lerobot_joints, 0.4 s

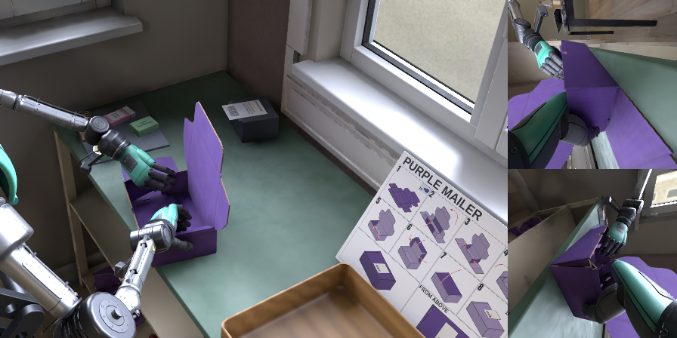R joints 35 47 -68 102 28 -20 -31, 480 -76 55, 67 -1 -74, 8 99 6, 39, tips 13 21 124, 18 79 125, 3 72 125, -12 68 121, -28 70 109. L joints 37 44 -63 79 124 -22 -145, 545 131 36, 78 -18 -60, 22 98 -1, 0, tips 13 -36 124, 21 -49 125, 4 -51 125, -13 -52 122, -28 -53 109. Torso joints 291. Base. Camera -32 -1057 1141, 45 64 -62, 83 -55 5
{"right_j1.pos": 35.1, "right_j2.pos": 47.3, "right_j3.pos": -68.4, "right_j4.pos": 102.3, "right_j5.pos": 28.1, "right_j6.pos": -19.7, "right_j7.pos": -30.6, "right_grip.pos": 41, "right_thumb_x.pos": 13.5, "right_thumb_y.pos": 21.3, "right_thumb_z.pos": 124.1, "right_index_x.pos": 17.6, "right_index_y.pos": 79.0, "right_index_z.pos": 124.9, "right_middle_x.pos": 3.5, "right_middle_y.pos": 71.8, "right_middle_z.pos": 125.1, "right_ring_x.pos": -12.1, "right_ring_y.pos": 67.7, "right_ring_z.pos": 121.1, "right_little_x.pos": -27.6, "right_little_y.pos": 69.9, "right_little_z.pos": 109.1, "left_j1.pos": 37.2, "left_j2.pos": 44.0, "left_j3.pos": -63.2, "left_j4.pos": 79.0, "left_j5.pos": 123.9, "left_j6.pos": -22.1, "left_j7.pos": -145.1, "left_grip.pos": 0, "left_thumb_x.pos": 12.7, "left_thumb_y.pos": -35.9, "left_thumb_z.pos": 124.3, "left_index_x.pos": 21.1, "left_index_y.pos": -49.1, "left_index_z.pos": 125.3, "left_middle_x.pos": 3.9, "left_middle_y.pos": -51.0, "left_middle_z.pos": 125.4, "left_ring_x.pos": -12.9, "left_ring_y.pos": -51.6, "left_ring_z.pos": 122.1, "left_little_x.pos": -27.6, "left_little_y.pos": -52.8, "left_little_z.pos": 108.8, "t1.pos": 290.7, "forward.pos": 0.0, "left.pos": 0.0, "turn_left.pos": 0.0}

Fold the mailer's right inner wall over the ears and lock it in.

{"right_j1.pos": 35.9, "right_j2.pos": 46.2, "right_j3.pos": -69.6, "right_j4.pos": 100.0, "right_j5.pos": 28.7, "right_j6.pos": -20.7, "right_j7.pos": -31.3, "right_grip.pos": 25, "right_thumb_x.pos": 15.9, "right_thumb_y.pos": 28.8, "right_thumb_z.pos": 122.8, "right_index_x.pos": 20.5, "right_index_y.pos": 70.1, "right_index_z.pos": 125.0, "right_middle_x.pos": 3.6, "right_middle_y.pos": 70.8, "right_middle_z.pos": 124.9, "right_ring_x.pos": -12.1, "right_ring_y.pos": 67.6, "right_ring_z.pos": 121.2, "right_little_x.pos": -27.6, "right_little_y.pos": 70.0, "right_little_z.pos": 109.1, "left_j1.pos": 36.6, "left_j2.pos": 41.9, "left_j3.pos": -62.2, "left_j4.pos": 75.7, "left_j5.pos": 124.4, "left_j6.pos": -23.5, "left_j7.pos": -147.0, "left_grip.pos": 0, "left_thumb_x.pos": 17.7, "left_thumb_y.pos": -42.5, "left_thumb_z.pos": 123.2, "left_index_x.pos": 20.9, "left_index_y.pos": -45.9, "left_index_z.pos": 124.2, "left_middle_x.pos": 3.9, "left_middle_y.pos": -49.9, "left_middle_z.pos": 125.3, "left_ring_x.pos": -12.2, "left_ring_y.pos": -48.8, "left_ring_z.pos": 120.5, "left_little_x.pos": -27.1, "left_little_y.pos": -52.7, "left_little_z.pos": 108.8, "t1.pos": 289.7, "forward.pos": 0.0, "left.pos": 0.0, "turn_left.pos": 0.0}
